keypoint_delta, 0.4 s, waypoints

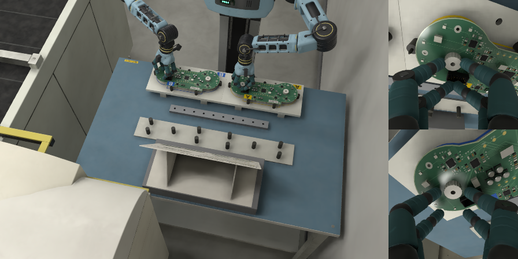R -180 1447 1151, -16 97 -16, 70 0 -72, 31, tips 18 -24 131, 19 23 131, -19 23 131, -19 -22 131. L 182 1447 1068, 1 97 -22, 100 0 3, 18, tips 19 16 130, 19 -18 131, -19 -5 127, -19 6 127. Base. Camera 1526, -2 86 50, 100 3 0

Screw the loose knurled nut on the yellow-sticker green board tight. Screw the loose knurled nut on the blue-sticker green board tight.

R501499503505500483511500505t501502500i500501500m500500500r500500500 L500499500484501499515501500t500478490i500533481m500521487r500480487 B500500500
